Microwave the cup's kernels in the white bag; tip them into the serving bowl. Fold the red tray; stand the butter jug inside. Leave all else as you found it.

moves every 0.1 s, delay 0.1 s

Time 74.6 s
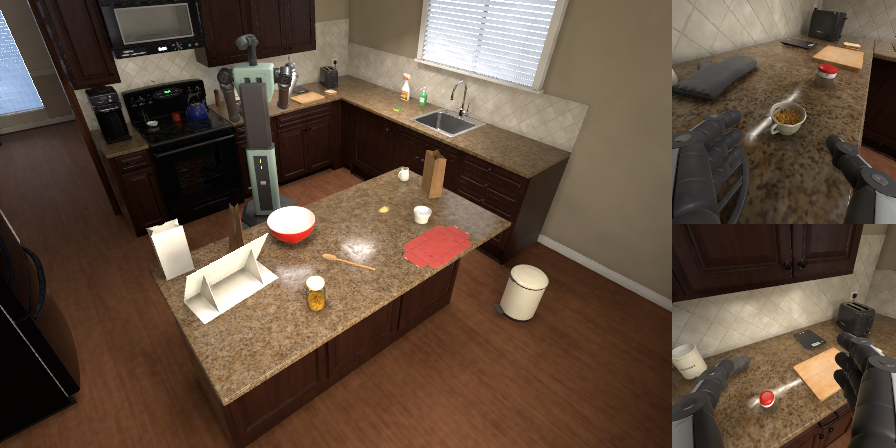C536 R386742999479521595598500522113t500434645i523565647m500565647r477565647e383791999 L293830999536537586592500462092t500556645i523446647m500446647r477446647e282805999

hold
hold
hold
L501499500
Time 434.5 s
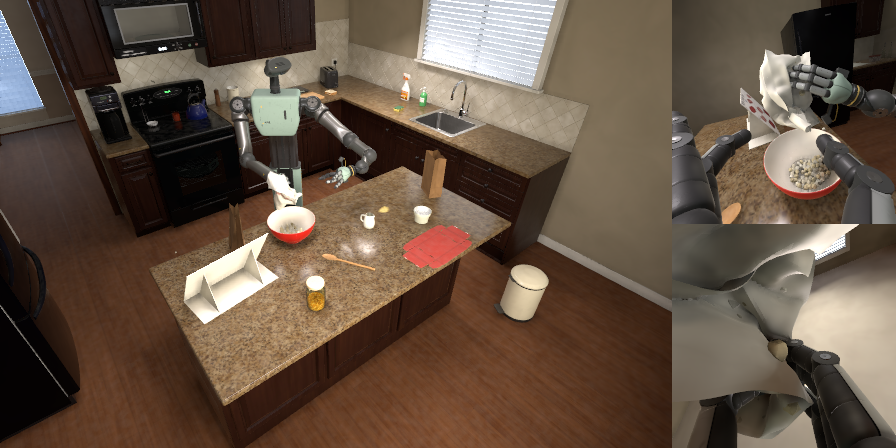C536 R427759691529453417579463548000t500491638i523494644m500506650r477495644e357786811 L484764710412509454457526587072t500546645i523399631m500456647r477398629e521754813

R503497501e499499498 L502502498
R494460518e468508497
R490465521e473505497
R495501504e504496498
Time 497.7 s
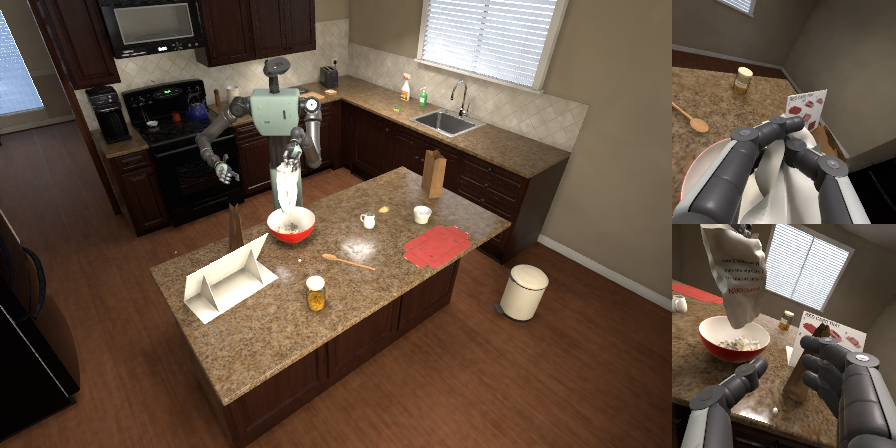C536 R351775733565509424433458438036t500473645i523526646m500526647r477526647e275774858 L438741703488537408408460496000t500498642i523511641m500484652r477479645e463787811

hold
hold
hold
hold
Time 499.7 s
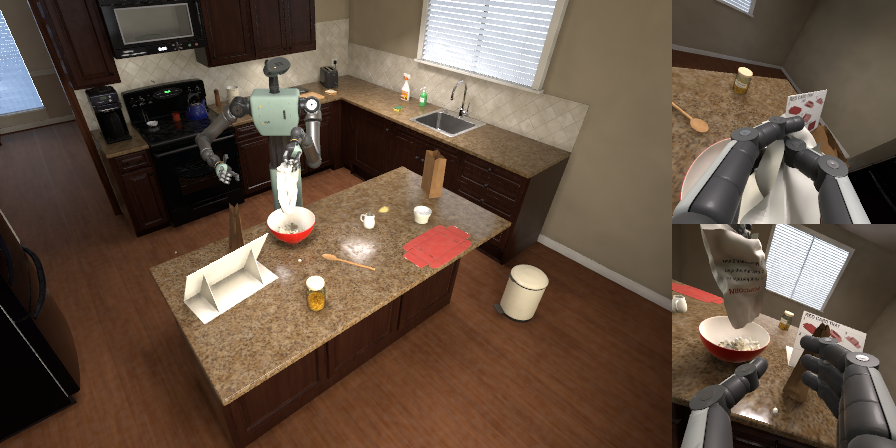C536 R351775733565509424433458438036t500473645i523526646m500526647r477526647e275774858 L438741703488537408408460496000t500498641i523511641m500484652r477479645e463787811

hold
L521495505499497494500
L541493508499494487500
L551498511500493484500
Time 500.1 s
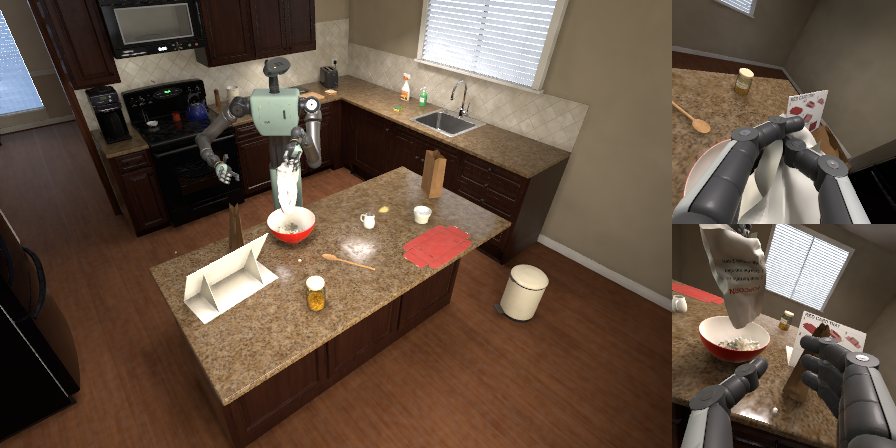C536 R351775733565509424433458438036t500473645i523526646m500526647r477526647e275774858 L439741703489537408408461495000t500498641i523511641m500484652r477479645e466787811

L549505513502494484500
L546513514503494484500
L543517514503494485500
L543520515504494485500
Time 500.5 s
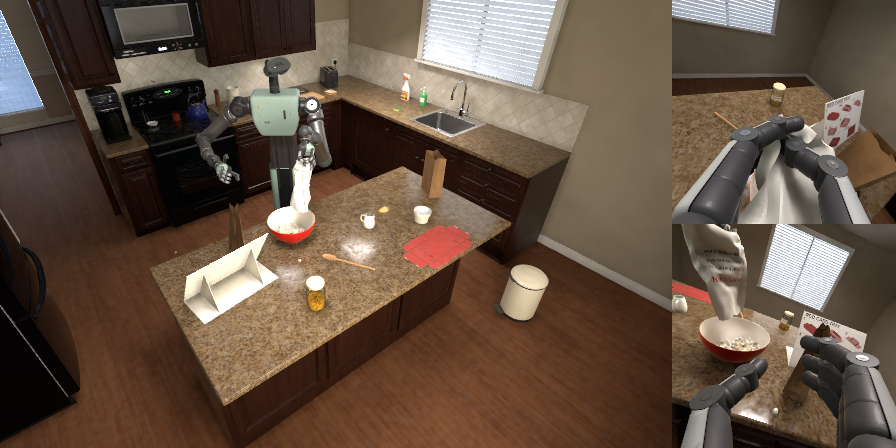C536 R351775733565509424434458438036t500473645i523526646m500526647r477526647e275774858 L462742708509539408402487485000t500497641i523511641m500484652r477479645e482786815

L542521516504495485500
L540524516504495485500
L538527517505496484500
L531532518507497485500
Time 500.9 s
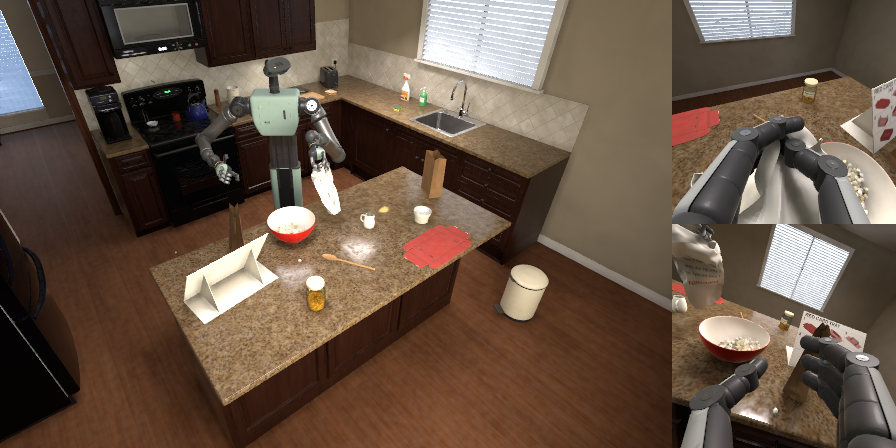C536 R351775733565509424433458438036t500473645i523526646m500526647r477526647e275774858 L479750713524539411403507477000t500497641i523511641m500484652r477479645e505782825

L523537519508497486500
L516540519508498486500
L512542519509499486500
L508543518510500487500
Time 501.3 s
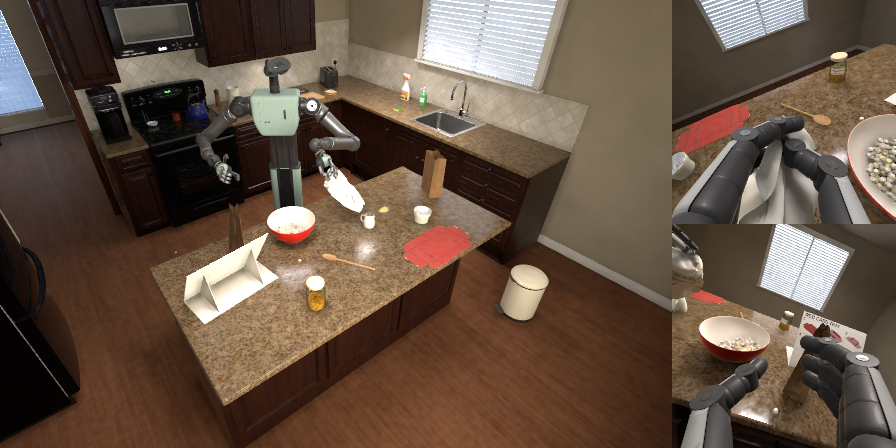C536 R352775733565509424434458438036t500473645i523526646m500526647r477526647e275774858 L492768722539541417410535475000t500497641i523511641m500484652r477479645e527765835

L503543517510501488500
L497545515510501488500
L492548513511502488500
L486548511512503488500
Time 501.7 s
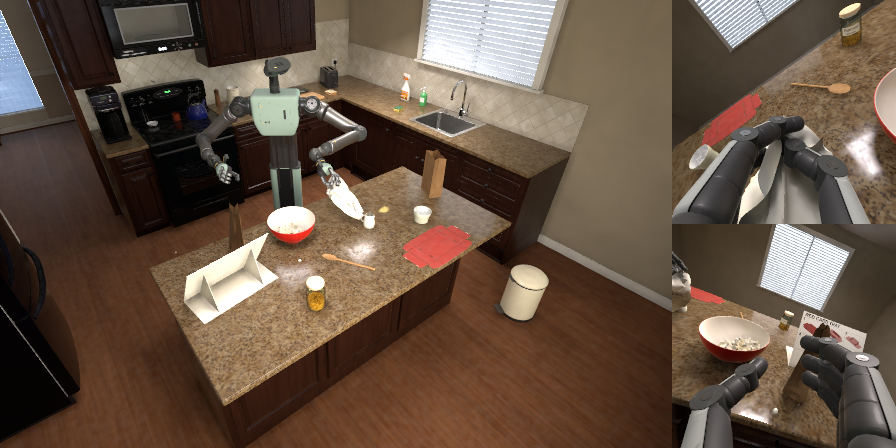C536 R352775733565509424433458438036t500473645i523526646m500526647r477526647e275774858 L495787729547544423418554481000t500497641i523511641m500483652r477479645e535749831

L482548509512504488500
L481547508512505489500
R500499502 L481546507511504490500
L482546505510504491500
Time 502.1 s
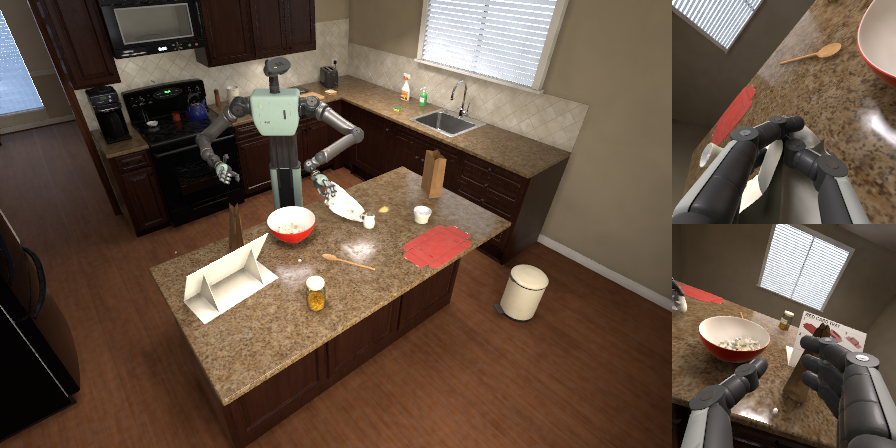C536 R352775733565509424433458438036t500473645i523526646m500526647r477526647e275774858 L489808732551547429429570496000t500497641i523511641m500483652r477479645e529749820

L483546503509505492500
L483547502509505493500
L483545502508504493500
L489530502505503496500
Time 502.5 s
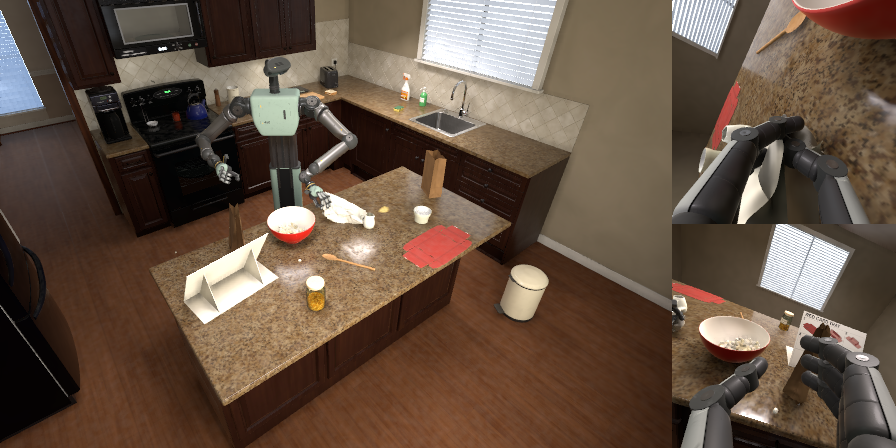C536 R352775733565509424433458438036t500473645i523526646m500526647r477526647e275774858 L481828733553550432439579510000t500497641i523511641m500483652r477479645e518756811

L496511502
hold
hold
hold
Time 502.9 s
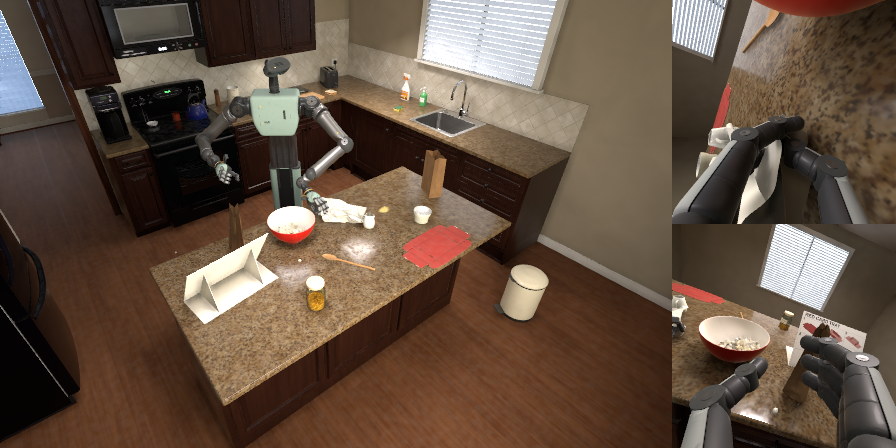C536 R351775733565509424433458438036t500473645i523526646m500526647r477526647e275774858 L478836734554551433443580515000t500497641i523511641m500483652r477479645e513758808

hold
hold
L500500500
hold
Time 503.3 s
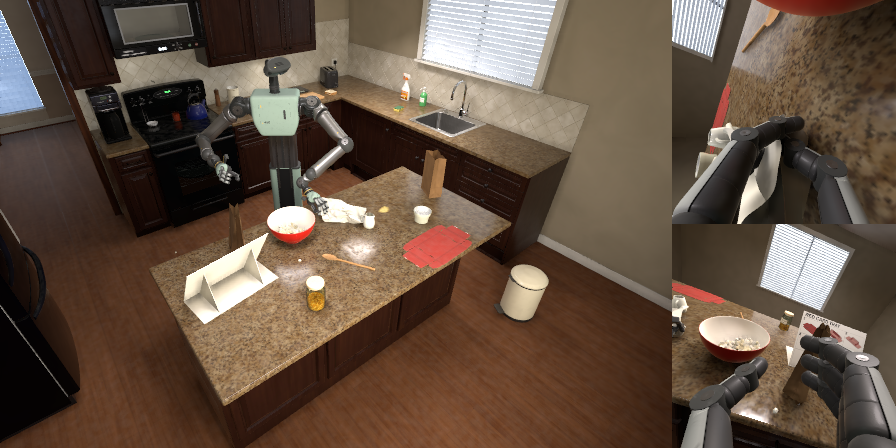C536 R351775733565509424433458438036t500473645i523526646m500526647r477526647e275774858 L478836733553551433442580515000t500496641i523511641m500483652r477479645e513759808

Lt500487492
hold
hold
hold
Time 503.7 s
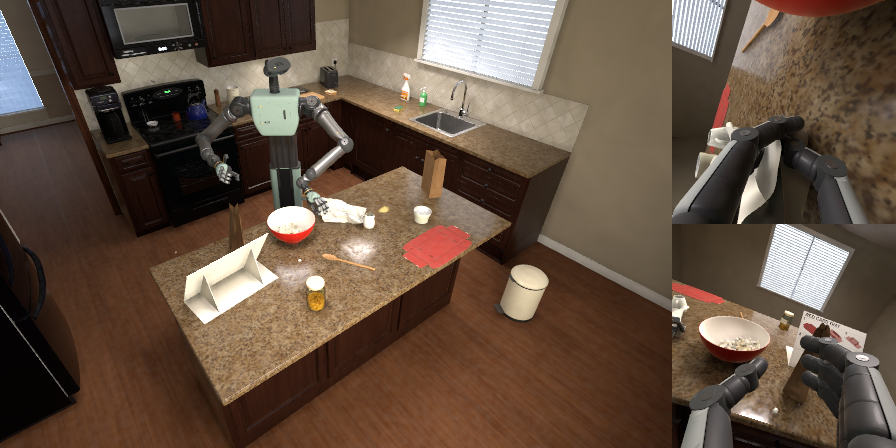C536 R351775733565509424433458438036t500473645i523526646m500526647r477526647e275774858 L478836733553551433442580515000t500496641i523511641m500483652r477479645e513759808

hold
hold
hold
hold
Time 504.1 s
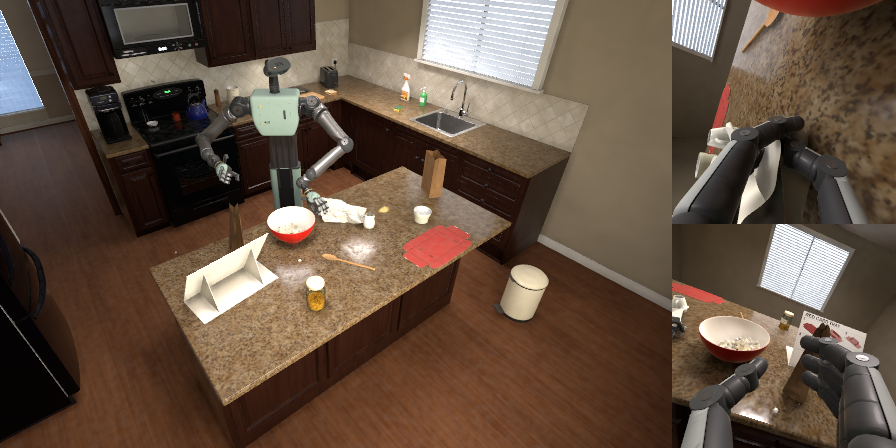C536 R351775733565509424433458438036t500473645i523526646m500526647r477526647e275774858 L478837733553551433442580515000t500496641i523511641m500483652r477479645e513759808

L501500500
hold
hold
hold
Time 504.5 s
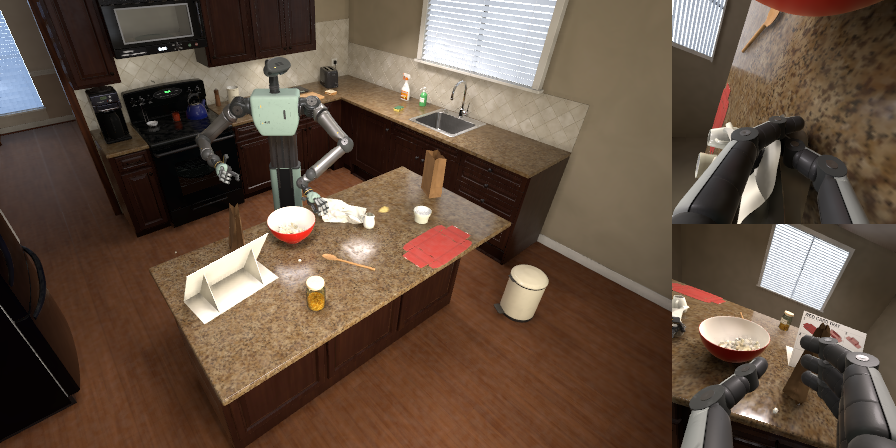C536 R351775733565509424433458438036t500473645i523526646m500526647r477526647e275774858 L478837733553551433442580515000t500496640i523511641m500483652r477479645e513759808

hold
hold
hold
hold
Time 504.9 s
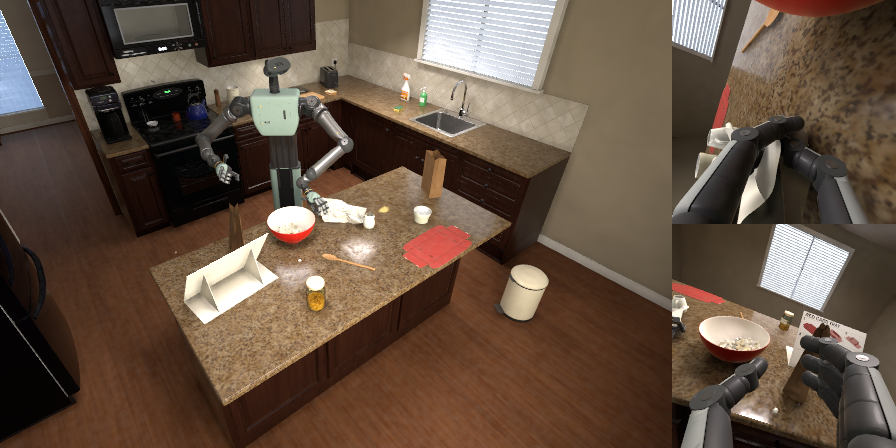C536 R351775733565509424433458438036t500473645i523526646m500526647r477526647e275774858 L478837733553551433442580515000t500496640i523511641m500483652r477479645e513759808

hold
hold
hold
hold
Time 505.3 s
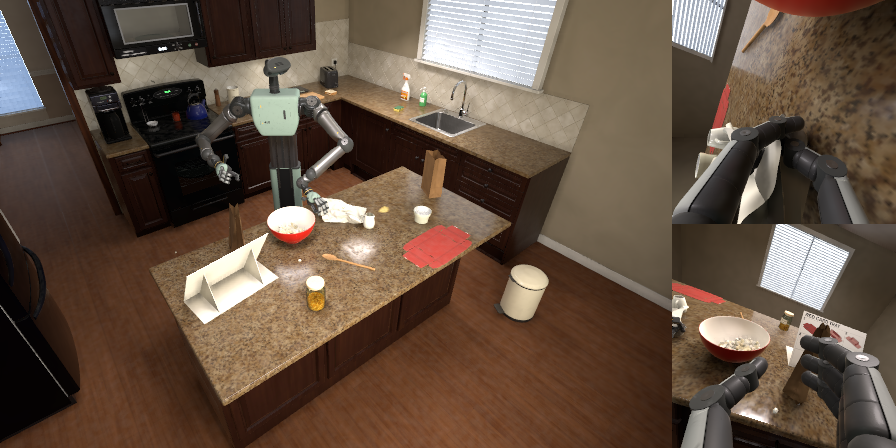C536 R351775733565509424433458438036t500473645i523526646m500526647r477526647e275774858 L478837733553551433442580515000t500496641i523511641m500483652r477479645e513759808

hold
hold
hold
hold
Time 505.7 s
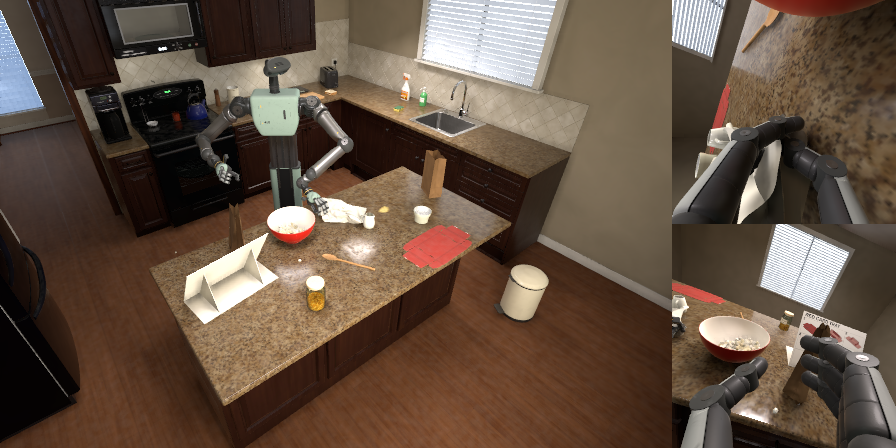C536 R351775733565509424433458438036t500473645i523526646m500526647r477526647e275774858 L478837733553551433442580515000t500496641i523511641m500483652r477479645e513759808

hold
hold
hold
hold
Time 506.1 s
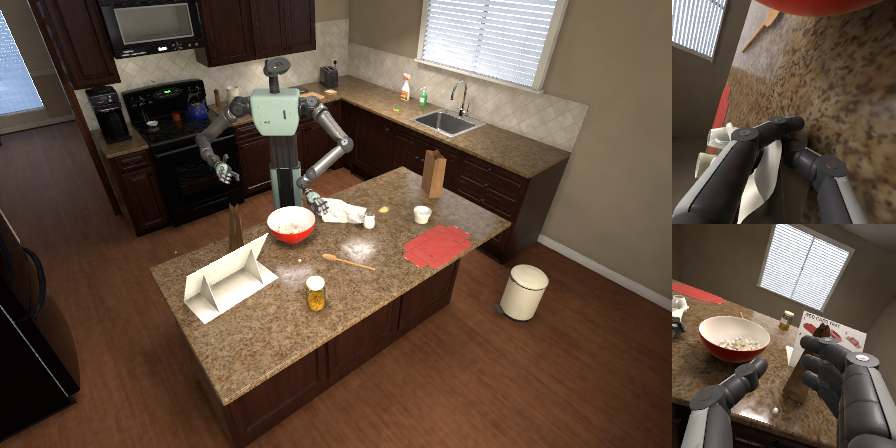C536 R351775733565509424433458438036t500473645i523526646m500526647r477526647e275774858 L478837733553551433442580515000t500496641i523511641m500483652r477479645e513759808

hold
hold
hold
hold
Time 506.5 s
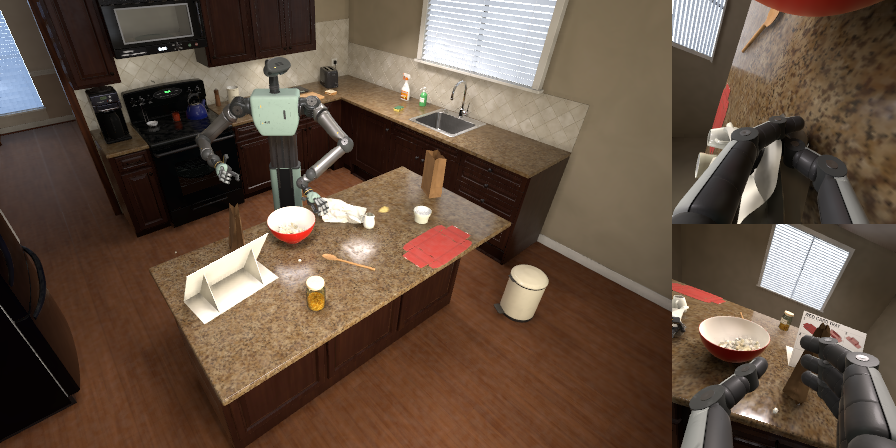C536 R351775733565509424433458438036t500473645i523526646m500526647r477526647e275774858 L478837733553551433442580515000t500497641i523511641m500483652r477479645e513759808

hold
hold
hold
hold
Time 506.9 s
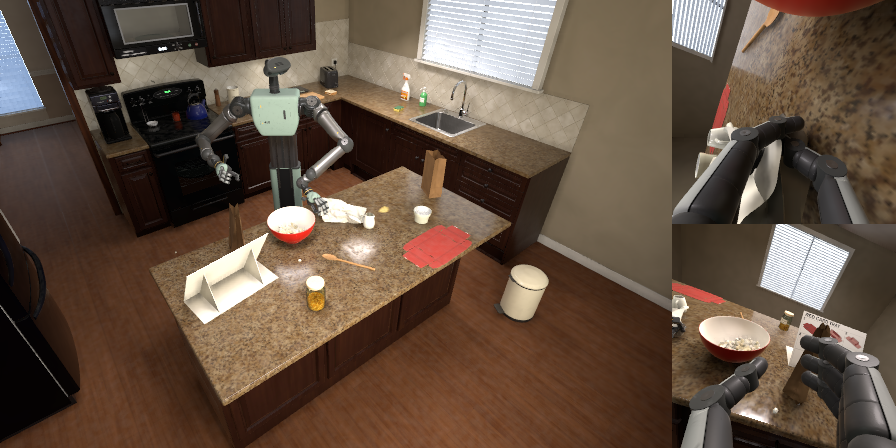C536 R351775733565509424433458438036t500473645i523526646m500526647r477526647e275774858 L478837733553551433442580515000t500497641i523511641m500483652r477479645e513759808

hold
hold
Lt500486491
hold
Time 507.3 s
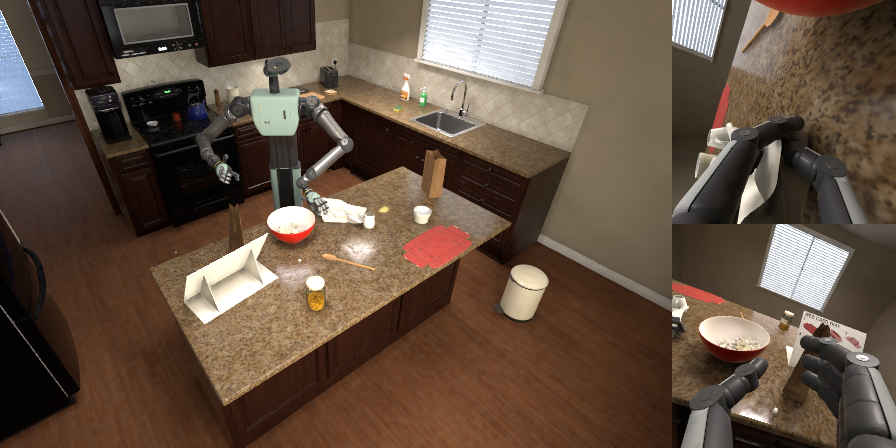C536 R351775733565509424433458438036t500473645i523526646m500526647r477526647e275774858 L478837733553551433442580515000t500497641i523511641m500483652r477479645e513759808

hold
hold
hold
hold
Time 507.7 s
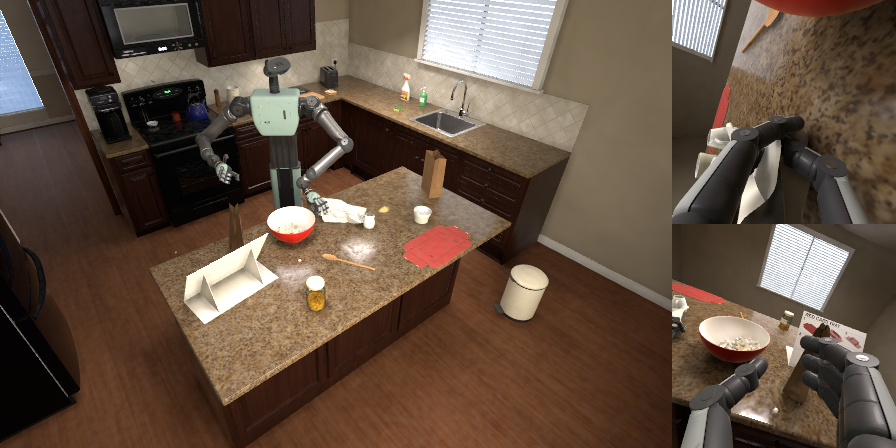C536 R351775733565509424433458438036t500473645i523526646m500526647r477526647e275774858 L478837733553551433442580515000t500497641i523511641m500483652r477479645e513759808

hold
hold
hold
hold
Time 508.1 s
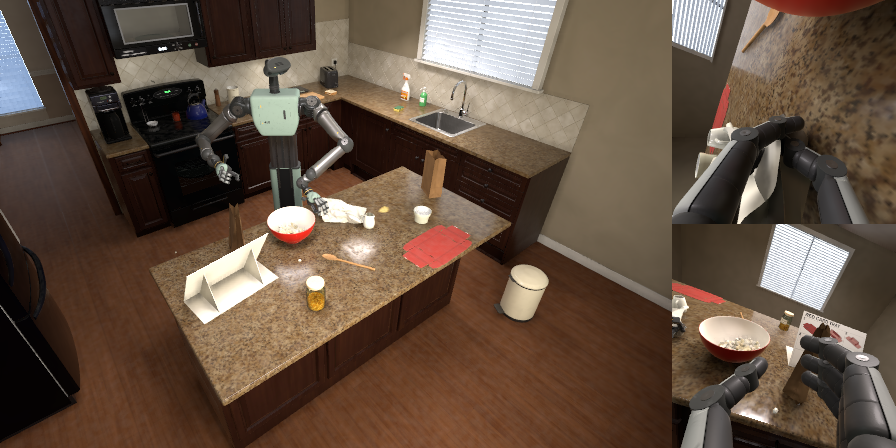C536 R351775733565509424433458438036t500473645i523526646m500526647r477526647e275774858 L478837733553551433442580515000t500496641i523511641m500483652r477479645e513759808

hold
hold
hold
hold
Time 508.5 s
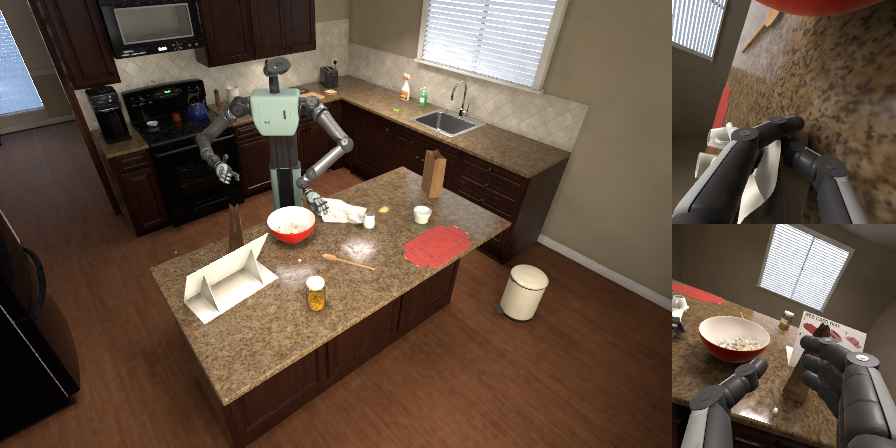C536 R351775733565509424433458438036t500473645i523526646m500526647r477526647e275774858 L478837733553551433442580515000t500496641i523511641m500483652r477479645e513759808

hold
hold
hold
hold
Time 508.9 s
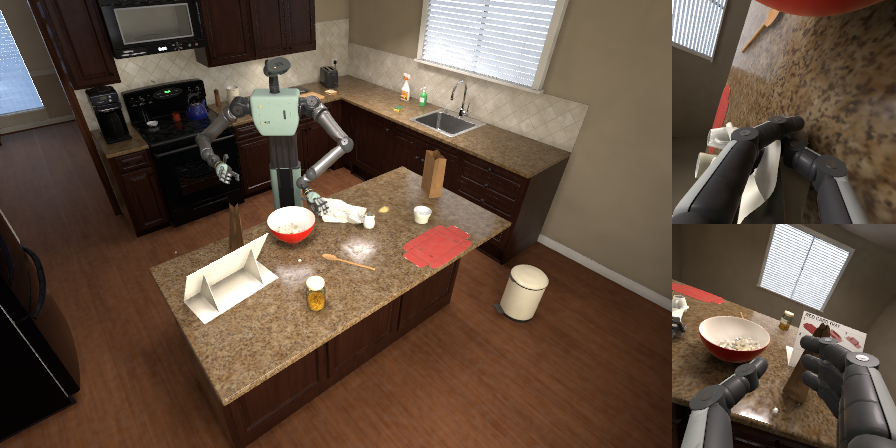C536 R351775733565509424433458438036t500473645i523526646m500526647r477526647e275774858 L478837733553551433442580515000t500496641i523511641m500483652r477479645e513759808

hold
hold
hold
hold
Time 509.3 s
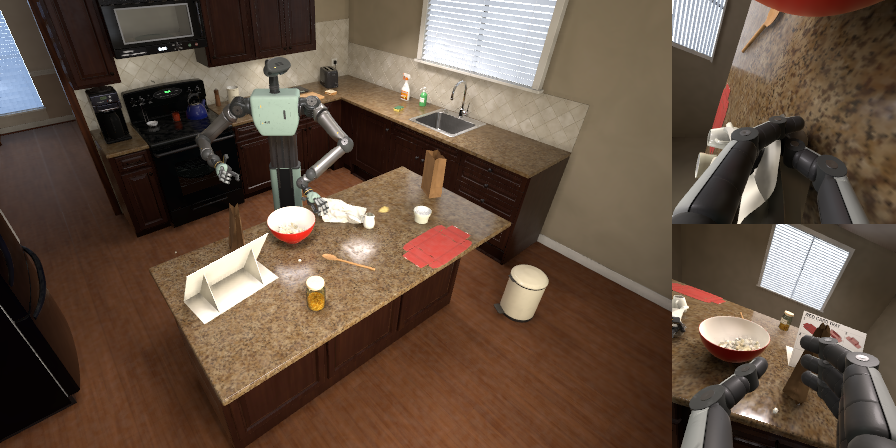C536 R351775733565509424433458438036t500473645i523526646m500526647r477526647e275774858 L478837733553551433442580515000t500496641i523511641m500483652r477479645e513759808

hold
hold
hold
hold
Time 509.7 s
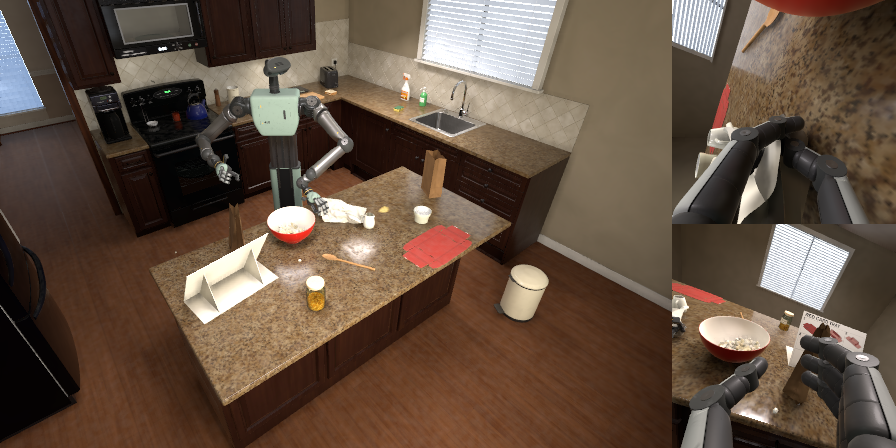C536 R351775733565509424433458438036t500473645i523526646m500526647r477526647e275774858 L478837733553551433442580515000t500496641i523511641m500483652r477479645e513759808

hold
hold
hold
hold
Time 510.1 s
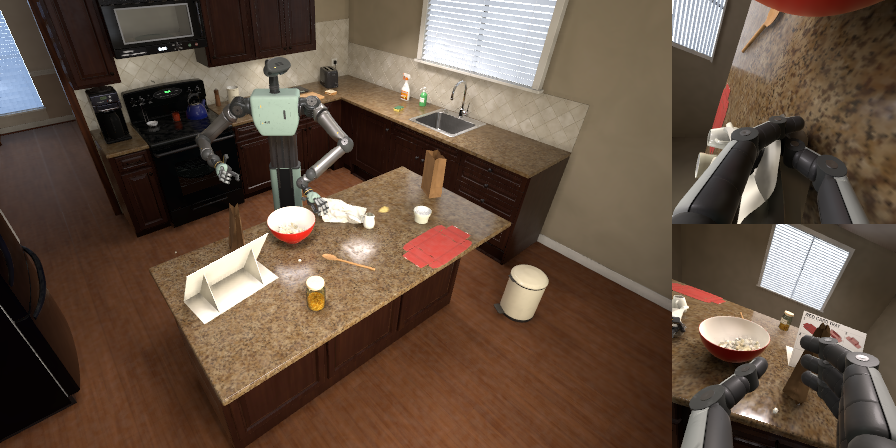C536 R351775733565509424433458438036t500473645i523526646m500526647r477526647e275774858 L478837733553551433442580515000t500496641i523511641m500483652r477479645e513759808

hold
hold
hold
hold
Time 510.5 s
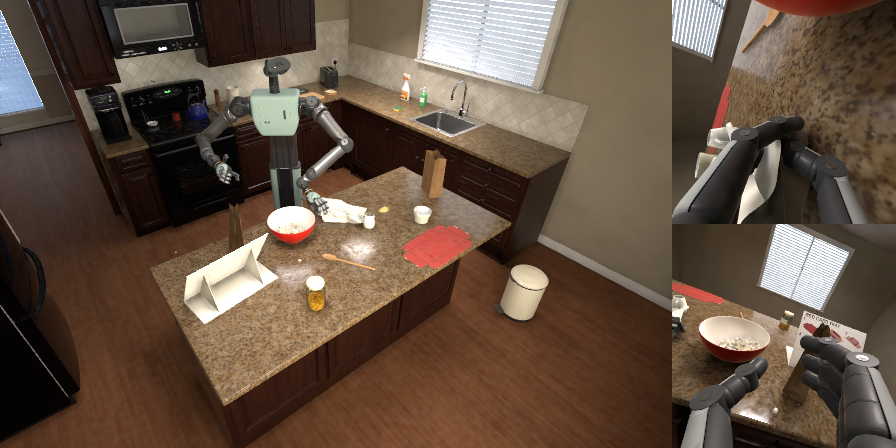C536 R351775733565509424433458438036t500473645i523526646m500526647r477526647e275774858 L478837733553551433442580515000t500496641i523511641m500483652r477479645e513759808

hold
hold
hold
hold
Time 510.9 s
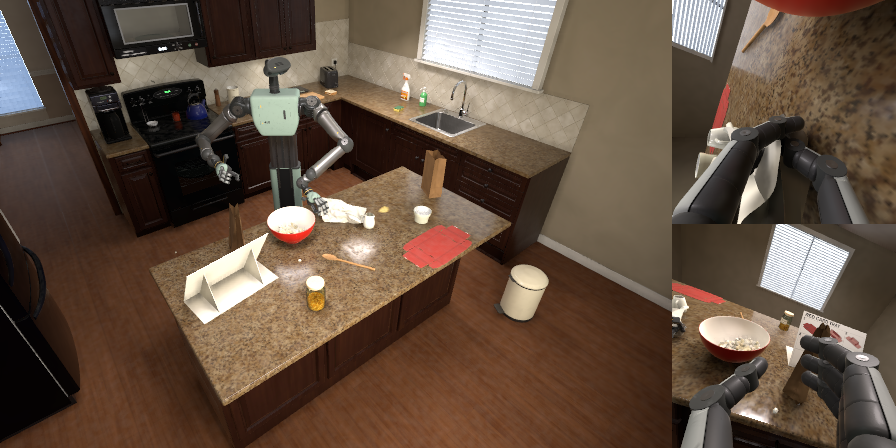C536 R351775733565509424433458438036t500473645i523526646m500526647r477526647e275774858 L478837733553551433442580515000t500496641i523511641m500483652r477479645e513759808

hold
hold
hold
hold
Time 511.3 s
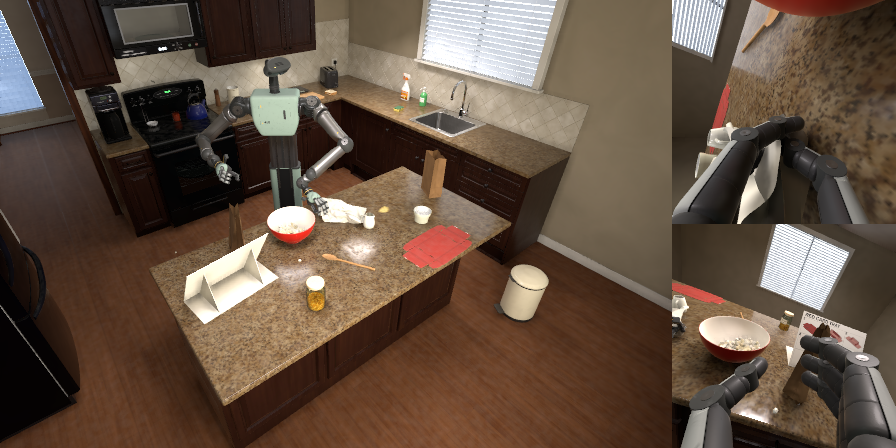C536 R351775733565509424433458438036t500473645i523526646m500526647r477526647e275774858 L478837733553551433442580515000t500496641i523511641m500483652r477479645e513759808

hold
hold
hold
hold
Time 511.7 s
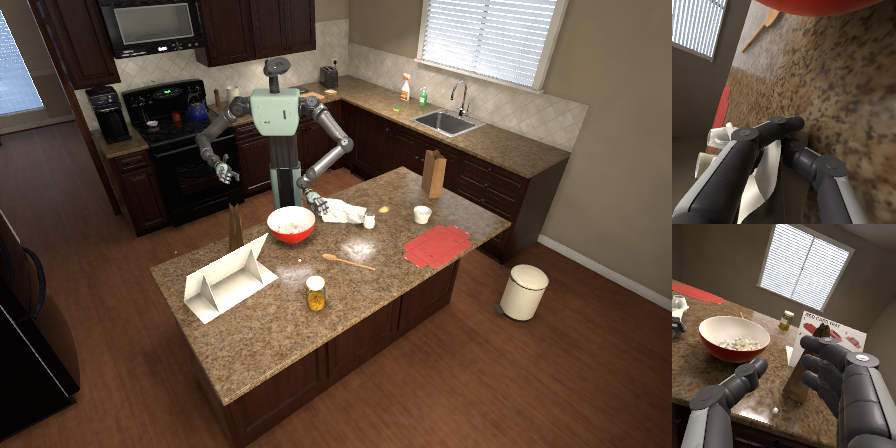C536 R351775733565509424433458438036t500473645i523526646m500526647r477526647e275774858 L478837733553551433442580515000t500496641i523511641m500483652r477479645e513759808

L492499507
L483499513
L480500515
L481499515
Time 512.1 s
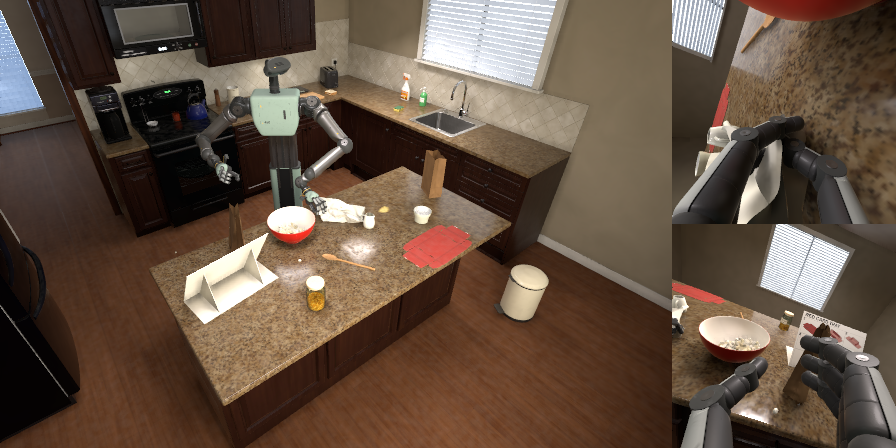C536 R352775733565509424434458438036t500473645i523526646m500526647r477526647e275774858 L475837736553551433442580516000t500496641i523511641m500483652r477479645e512760808

L481500515e491506496
L482500513
L489499508
hold
